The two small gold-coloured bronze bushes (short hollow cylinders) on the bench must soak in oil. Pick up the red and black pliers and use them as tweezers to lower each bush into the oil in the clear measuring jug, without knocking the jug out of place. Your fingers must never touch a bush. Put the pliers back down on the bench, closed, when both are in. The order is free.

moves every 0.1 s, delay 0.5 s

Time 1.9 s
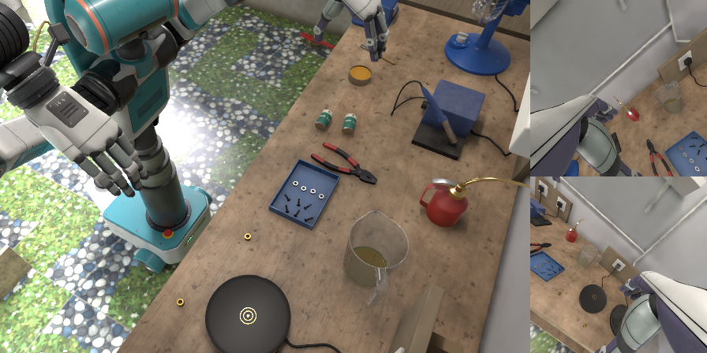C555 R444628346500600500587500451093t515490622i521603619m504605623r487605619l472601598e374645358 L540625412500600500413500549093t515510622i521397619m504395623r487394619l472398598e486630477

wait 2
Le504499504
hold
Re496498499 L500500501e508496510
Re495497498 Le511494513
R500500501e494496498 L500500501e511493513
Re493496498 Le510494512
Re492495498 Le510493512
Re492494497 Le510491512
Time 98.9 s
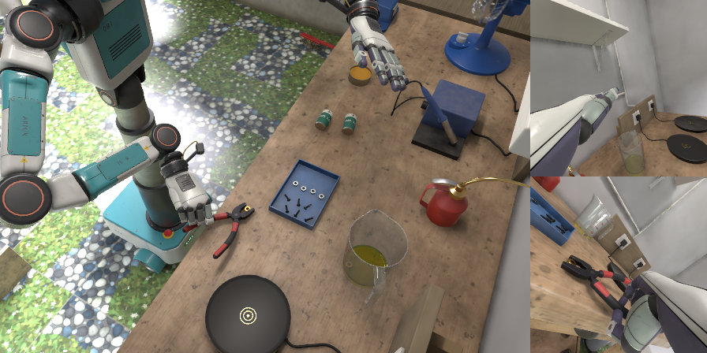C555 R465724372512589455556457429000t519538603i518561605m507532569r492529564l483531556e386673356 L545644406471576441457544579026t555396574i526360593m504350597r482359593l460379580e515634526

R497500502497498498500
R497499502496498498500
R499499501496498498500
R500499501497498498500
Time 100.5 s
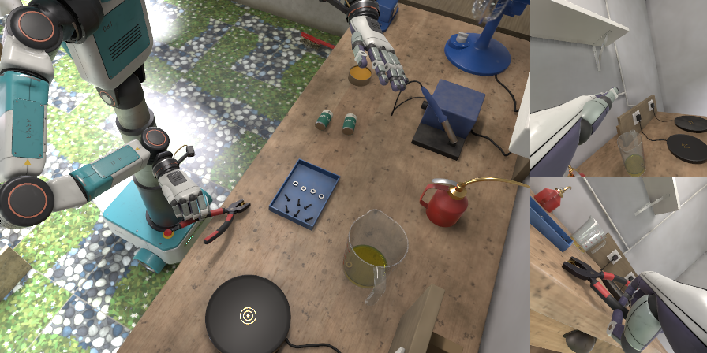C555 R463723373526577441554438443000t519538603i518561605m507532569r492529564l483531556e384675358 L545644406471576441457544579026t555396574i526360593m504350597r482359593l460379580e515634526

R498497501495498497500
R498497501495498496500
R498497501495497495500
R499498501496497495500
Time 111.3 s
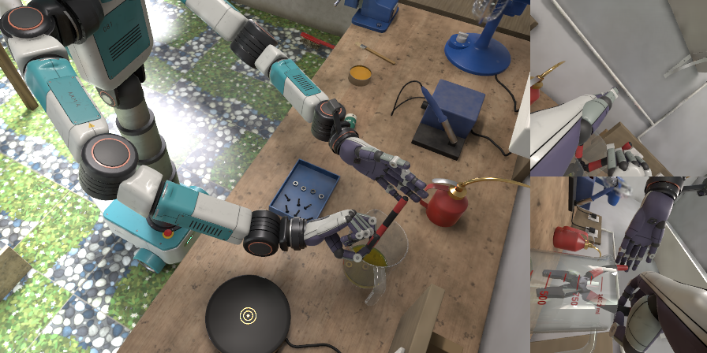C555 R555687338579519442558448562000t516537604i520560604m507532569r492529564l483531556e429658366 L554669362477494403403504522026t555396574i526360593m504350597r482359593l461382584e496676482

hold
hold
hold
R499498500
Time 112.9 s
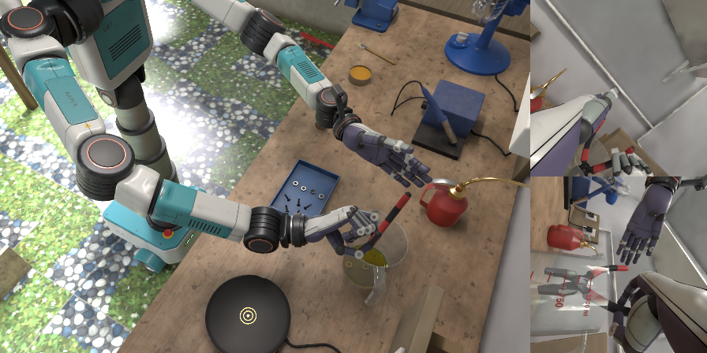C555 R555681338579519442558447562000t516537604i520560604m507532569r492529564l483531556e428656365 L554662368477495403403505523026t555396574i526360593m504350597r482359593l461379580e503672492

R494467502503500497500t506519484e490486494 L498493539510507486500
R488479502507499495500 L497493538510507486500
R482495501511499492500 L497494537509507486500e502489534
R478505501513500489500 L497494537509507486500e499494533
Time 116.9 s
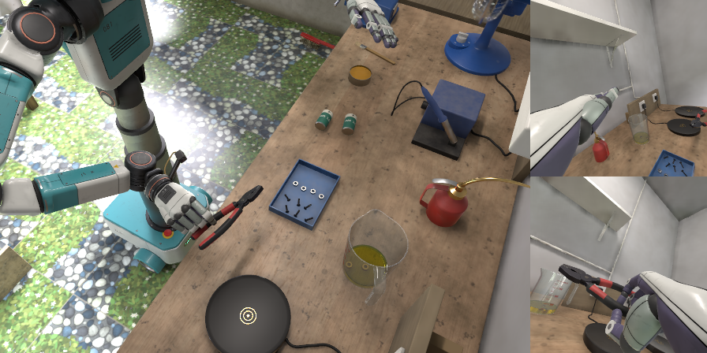C555 R475699357572554457524422442000t521537603i520561606m507532569r492529564l483531556e367665355 L549651444474576440453544576026t555396574i526360593m504350597r482359593l461379580e507642558

R497527503501492514500
R497528503503493514500
R496524502505494513500
R497520502508497512500
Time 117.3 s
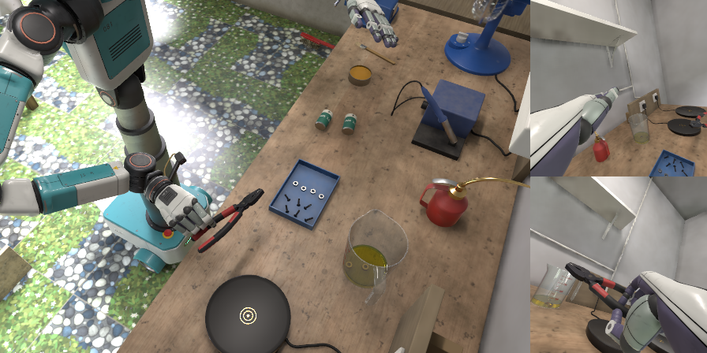C555 R475704358570560461533425443000t521538603i518561605m507532569r492529564l483531556e366664354 L550651444475576440453544576026t555396574i526360593m504350597r482359593l461379580e507642558

R499517501510499511500
R500515501511500510500i503484489
R499511501511500509500
R499507501510500508500
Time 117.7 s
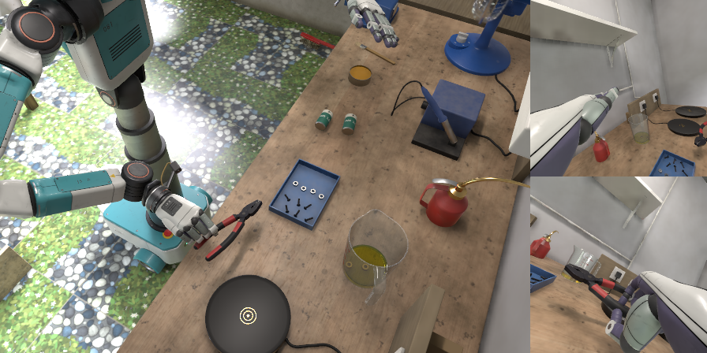C555 R474716360561573470552434446000t521538603i519561605m507532569r492529564l483531556e365662354 L550651444474576440453544576026t555396574i526360593m504350597r482359593l461379580e507642558

R499505500510500508500
R500503500510499507500t501516490i502484488
R499502500509499506500
R499501500507500505500
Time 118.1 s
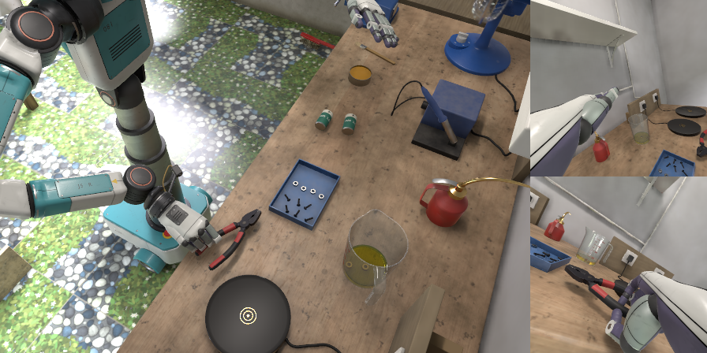C555 R473725360546587485564455437000t521538603i520561605m507532569r492529564l483531556e366660353 L550651444474576440453544576026t555396574i526360593m504350597r482359593l461379580e507642558

R500501500504500503500 L500500499
hold
R499499500 L499499501
hold
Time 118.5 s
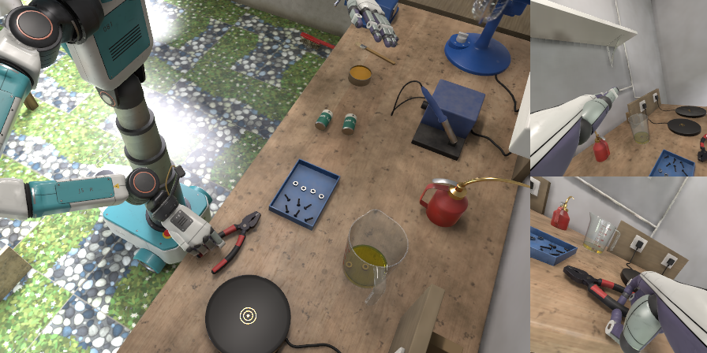C555 R472728361536593499569473433000t521538603i519561605m507532569r492529564l483531556e366658353 L549650445475576440453544576026t555396574i526360593m504350597r482359593l461379580e507642558

hold
hold
R500499501500500500500t500512493i502487491
Rt500504498i501495497
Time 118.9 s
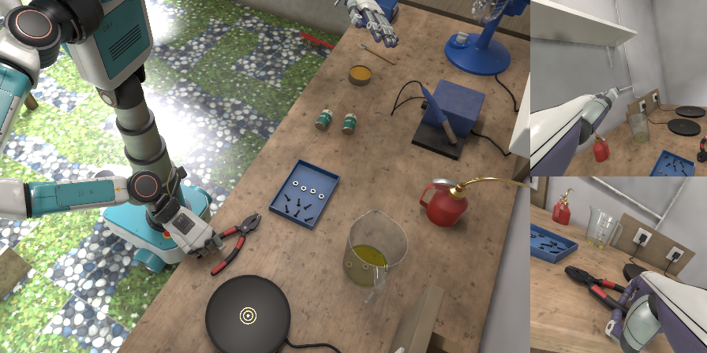C555 R472728361533594502569477432000t521538603i519561605m507532569r492529564l483531556e367657353 L549651444474576440453544576026t555396574i526360593m504350597r482359593l461379580e507642558

Rt500499500i501500500r500501500
Ri501501500r500500501
Rt500499500r500499500
Rt500499500i499501500r500500499
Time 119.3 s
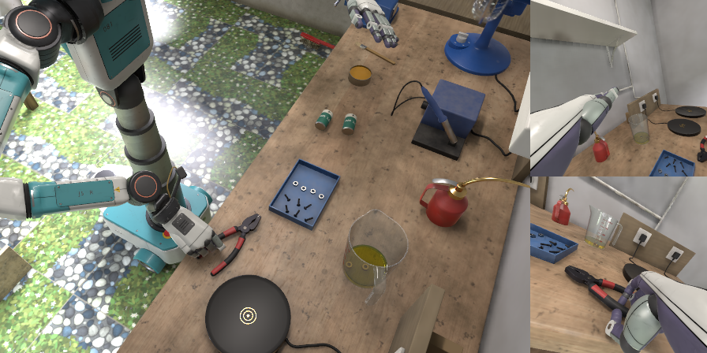C555 R472728361533594502569477432000t521538603i519561605m507532569r492529564l483531556e367657353 L549651444474576440453544576026t555396574i526360593m504350597r482359593l461379580e507642558

Rt500497500i499503500r500500499
Rt499494501i499505500m500501505r500500503l500500503
Rt498492502i499503500m500501510r499499506l500500505
Rt497492502m499502513r499501509l499501510
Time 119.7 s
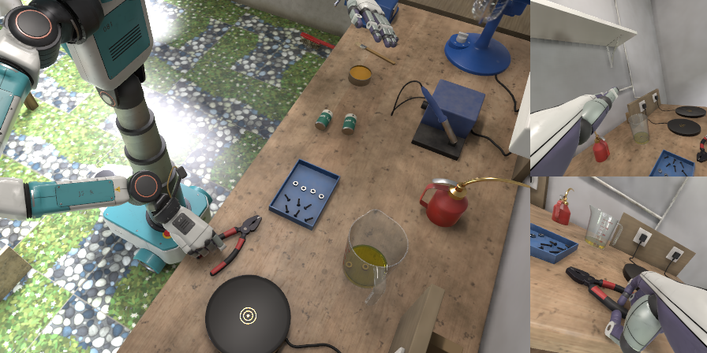C555 R472728361533594502569477432000t521536604i519563606m507532569r493529565l483531557e367657353 L549651444474576440453544576026t555396574i526360593m504350597r482359593l461379580e507642558

Rt497493500i500500499m499502511l500500506
Rt496495500m500503507 L499499500
R499502500m500501503r500501503l500500505
R500497500t497498499m500501502r500501503 L501500501
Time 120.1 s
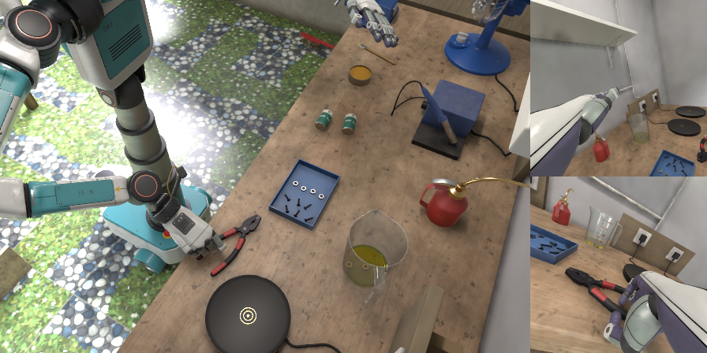C555 R473728361533594502569477432003t520532604i518567606m507533574r493529567l483531559e367657352 L550651444474576440453544576026t555396574i526360593m504350597r482359593l461379580e507642558

R499491500t497494500i499503500m500501502
R497482500t498492500i499507500r499501502l500501502
R494474500t500494502i498508500l500501502
R487467500t501497501i499505500
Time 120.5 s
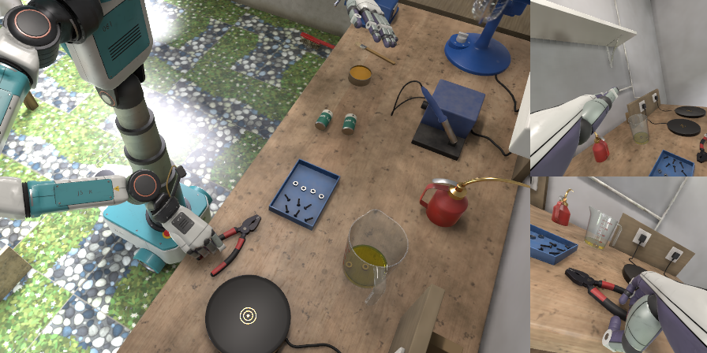C555 R472728361533594502569477432009t518527604i518567605m507535585r492530574l482531566e367657353 L549651444474576440453544576026t555396574i526360593m504350597r482359593l461379580e507642558

R480462499t501499500 L499499499
R476459500
R476459500
R480466500
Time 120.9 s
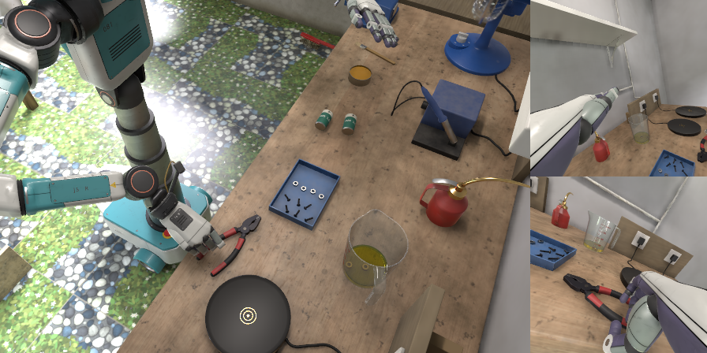C555 R472722361533594502569477432017t515522604i517571605m507536586r491531578l482531569e365655352 L550651444474576440453544576026t555396574i526360593m504350597r482359593l461379580e507642558

R485474500
R492486500
hold
R500500500
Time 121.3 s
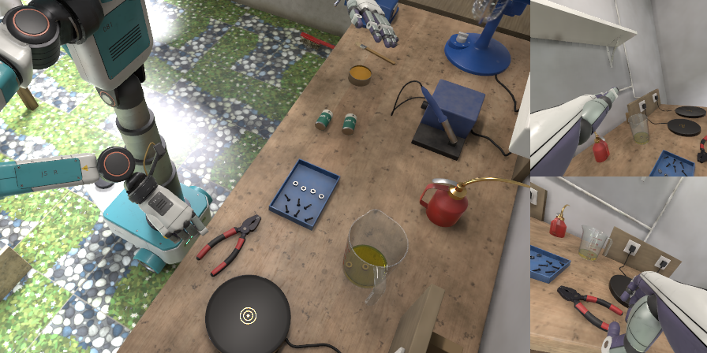C555 R462703361533594502569477432020t516520605i517575605m507536587r491531578l482532570e351644355 L549651444474576440453544576026t555396574i526360593m504350597r482359593l461379580e507642558

hold
L500499501
L500500499
hold
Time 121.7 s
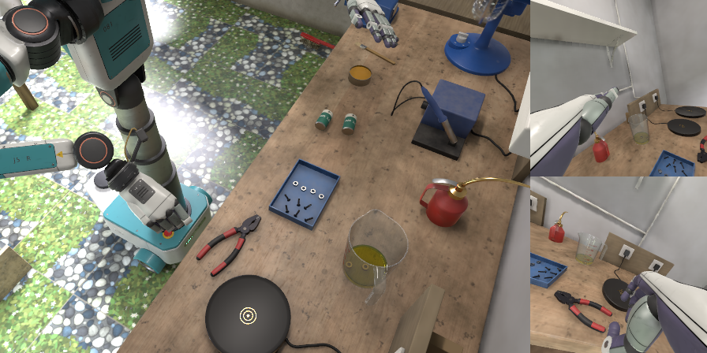C555 R458696361533594502569477432020t516521605i517575605m507536587r491531578l482532570e345641357 L550651444474576440453544576026t555396574i526360593m504350597r482359593l461379580e507642558

hold
L500499500
hold
hold
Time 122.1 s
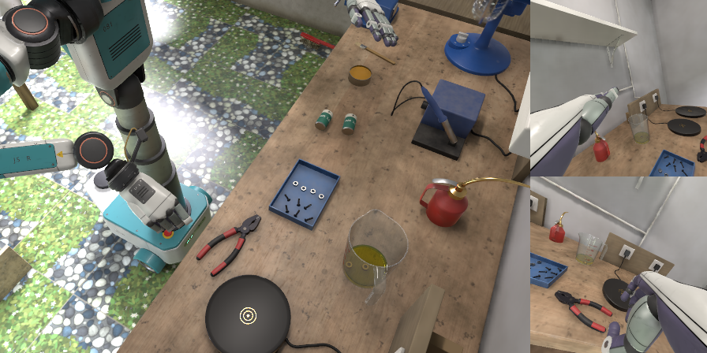C555 R458696361533594502569477432020t516521605i517575605m507536587r491531578l482532570e345641357 L549651444474576440453544576026t555396574i526360593m504350597r482359593l461379580e507642558

R500499501
hold
L500500501
hold
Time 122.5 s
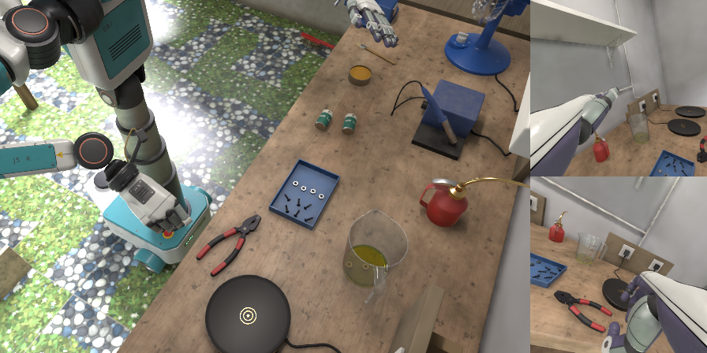C555 R458696361533594502569477432020t516521605i517575605m507536587r491531578l482532570e345641357 L549651444474576440453544576026t555396574i526360593m504350597r482359593l461379580e507642558

hold
hold
hold
hold
